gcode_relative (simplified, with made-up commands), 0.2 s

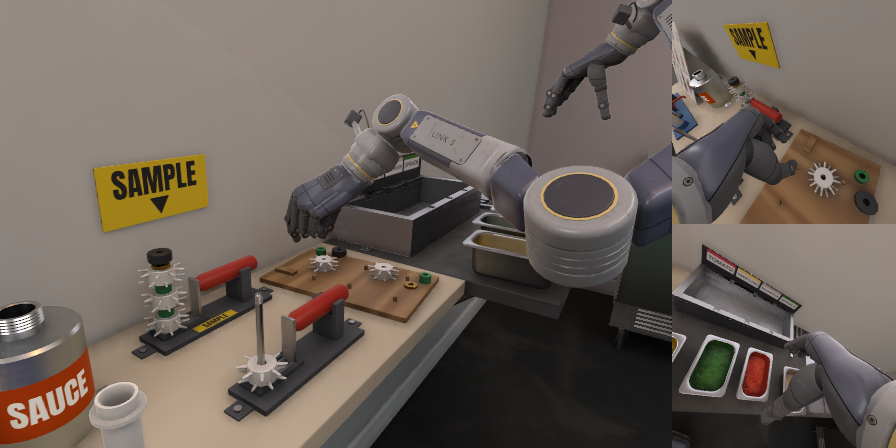R 485 -94 1098, 0 0 -100, 100 0 0, 96, tips 15 -12 123, 21 106 124, 4 106 125, -13 107 122, -28 104 102. L 629 483 899, 36 -9 -93, -23 -97 1, 18, tips 15 -24 124, 15 -70 125, 6 -43 74, -10 -40 66, -22 -39 59. Base. Camera 60 867 1133, 75 -58 -30, -61 -79 2

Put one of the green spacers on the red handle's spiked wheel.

T2 G91 G1 X32.9 Y-33.3 Z-9.5 A0.0 B0.0 C5.9 S18.6
